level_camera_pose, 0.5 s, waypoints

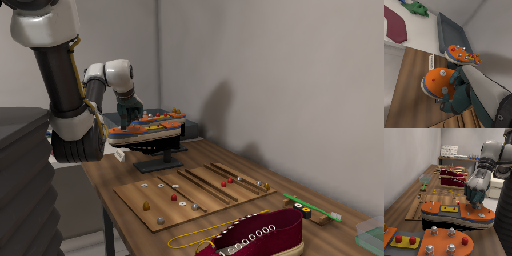R -223 257 1050, 0 100 0, 4 0 100, 17, tips 17 24 106, 17 70 107, 7 44 74, -10 41 64, -21 38 59. Base. Camera 418, 0 24 97, 100 1 0
R444564513500600500504500600017t500500500i500500500m500500500r500500500l500500500 B500500500

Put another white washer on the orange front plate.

R448559506500600502505498600018t500499501m500500501r500500501l500501500
